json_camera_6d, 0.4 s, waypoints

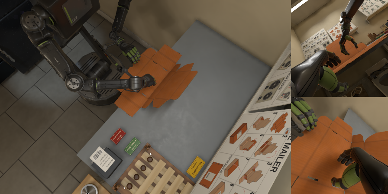R -4 -75 1228, -8 36 93, 70 -64 31, 52, tips 15 14 124, 21 80 125, 4 80 125, -12 81 122, -28 82 109. L -81 -236 1328, 51 79 34, -38 -15 91, 62, tips 15 -8 125, 21 -85 126, 4 -85 125, -13 -86 122, -28 -88 109. Base. Camera 1982, 3 -32 -95
{"right": {"position": [-0.004, -0.075, 1.228], "rotation": [-0.706, -0.678, 0.205, 0.704, -0.638, 0.312], "gripper": 0.052, "thumb": [0.015, 0.014, 0.124], "index": [0.021, 0.080, 0.125], "middle": [0.004, 0.080, 0.125], "ring": [-0.012, 0.081, 0.122], "little": [-0.028, 0.082, 0.109]}, "left": {"position": [-0.081, -0.236, 1.328], "rotation": [-0.771, 0.598, -0.220, -0.379, -0.152, 0.913], "gripper": 0.062, "thumb": [0.015, -0.008, 0.125], "index": [0.021, -0.085, 0.126], "middle": [0.004, -0.085, 0.125], "ring": [-0.013, -0.086, 0.122], "little": [-0.028, -0.088, 0.109]}, "base": [0.000, 0.000, 0.000]}

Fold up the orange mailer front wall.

{"right": {"position": [-0.003, -0.068, 1.257], "rotation": [-0.706, -0.677, 0.210, 0.705, -0.640, 0.307], "gripper": 0.052, "thumb": [0.015, 0.014, 0.124], "index": [0.021, 0.080, 0.125], "middle": [0.004, 0.081, 0.125], "ring": [-0.012, 0.081, 0.122], "little": [-0.028, 0.082, 0.109]}, "left": {"position": [-0.081, -0.236, 1.327], "rotation": [-0.770, 0.599, -0.219, -0.379, -0.153, 0.913], "gripper": 0.063, "thumb": [0.015, -0.008, 0.125], "index": [0.021, -0.085, 0.126], "middle": [0.004, -0.085, 0.125], "ring": [-0.013, -0.087, 0.122], "little": [-0.028, -0.089, 0.109]}, "base": [0.000, 0.000, 0.000]}
